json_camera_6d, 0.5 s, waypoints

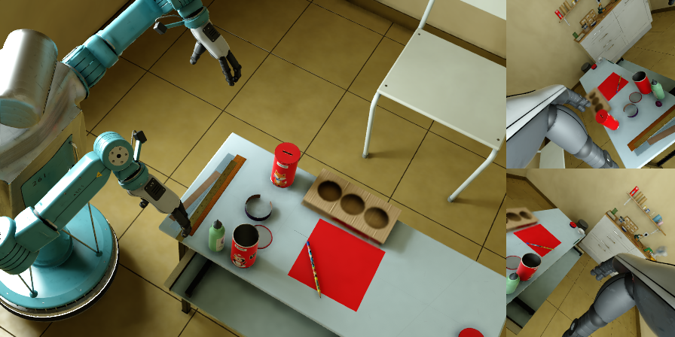R -197 107 1452, -7 54 84, 86 46 -22, 96, tips 15 -12 123, 21 106 124, 4 106 125. L -101 -248 1641, -7 54 84, -86 -46 22, 96, tips 15 12 123, 21 -106 124, 4 -106 125. Camera 1669, 7 -54 -84
{"right": {"position": [-0.197, 0.107, 1.452], "rotation": [0.510, -0.704, 0.494, 0.857, 0.464, -0.224], "gripper": 0.096, "thumb": [0.015, -0.012, 0.123], "index": [0.021, 0.106, 0.124], "middle": [0.004, 0.106, 0.125]}, "left": {"position": [-0.101, -0.248, 1.641], "rotation": [-0.511, 0.703, -0.495, -0.857, -0.464, 0.225], "gripper": 0.096, "thumb": [0.015, 0.012, 0.123], "index": [0.021, -0.106, 0.124], "middle": [0.004, -0.106, 0.125]}}

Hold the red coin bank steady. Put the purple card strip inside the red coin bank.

{"right": {"position": [-0.203, 0.181, 1.564], "rotation": [0.511, -0.703, 0.495, 0.856, 0.470, -0.215], "gripper": 0.096, "thumb": [0.015, -0.012, 0.123], "index": [0.021, 0.106, 0.124], "middle": [0.004, 0.106, 0.125]}, "left": {"position": [-0.107, -0.175, 1.752], "rotation": [-0.511, 0.702, -0.496, -0.856, -0.470, 0.216], "gripper": 0.096, "thumb": [0.015, 0.012, 0.123], "index": [0.021, -0.106, 0.124], "middle": [0.004, -0.106, 0.125]}}
